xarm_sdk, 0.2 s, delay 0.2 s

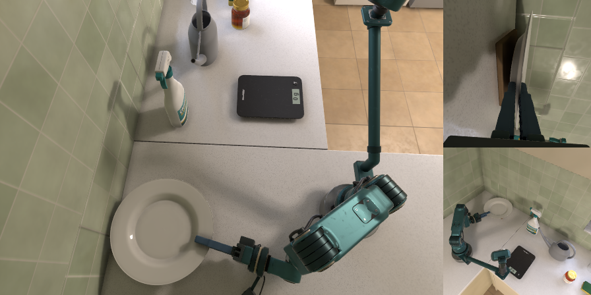R 397 101 51, 96 -25 -14, 13 -3 99, 5. Camera 316 175 793, 5 -42 -91, -100 -6 -3
arm.set_servo_cartesian([396.6, 100.6, 50.6, 97.9, 0.4, 75.2])
arm.set_gripper_position(57)

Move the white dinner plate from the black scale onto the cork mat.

arm.set_servo_cartesian([404.5, 101.2, 41.4, 97.1, 0.0, 75.1])
arm.set_gripper_position(0)
